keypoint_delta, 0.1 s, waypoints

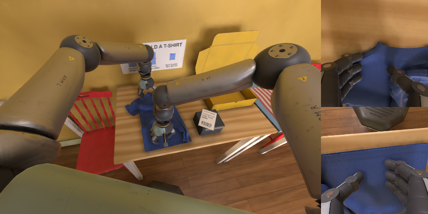R 10 600 271, 0 100 -1, -98 -1 -19, 40, tips 0 -30 145, 23 28 147, 0 28 146, -23 28 146. L -84 598 568, 0 100 0, 98 0 18, 47, tips 0 33 145, 23 -31 147, 0 -32 147, -23 -31 146. Base. Head 11 52. Camera 624, 0 79 62, 100 0 0

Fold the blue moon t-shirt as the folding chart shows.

R500505500496500499505501500t500500500i500500500m500501499r500500500 L499505500496500499505500501t500500500i500500500m500499500r500500500 B500500500 E499500
